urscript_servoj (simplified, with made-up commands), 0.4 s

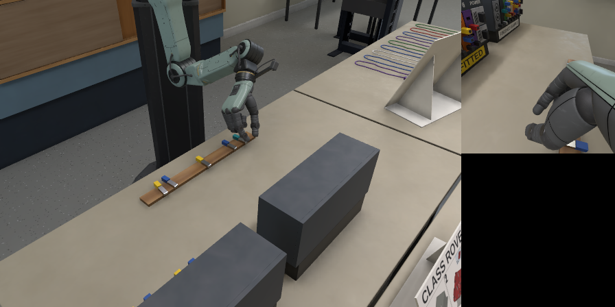R joints -46 5 118 -41 -97 92, 521 254 92, 38 29 -88, 62 -79 1, 8, tips 19 37 149, 21 75 150, 8 52 89, -14 48 80. Torso joints 617. Base. Camera 1484 90 754, -79 9 -60, 11 99 0
servoj([-0.8011, 0.0864, 2.0579, -0.7195, -1.6989, 1.6128])
rq_move(238)
set_thumb([0.019, 0.037, 0.149])
set_index([0.021, 0.075, 0.150])
set_middle([0.008, 0.052, 0.089])
set_ring([-0.014, 0.048, 0.080])
set_torso([0.617])
set_base([0.000, 0.000, 0.0000])

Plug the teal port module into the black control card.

servoj([-0.9164, -0.1558, 2.2282, -0.7533, -1.6875, 1.7343])
set_thumb([0.019, 0.036, 0.149])
set_index([0.021, 0.074, 0.150])
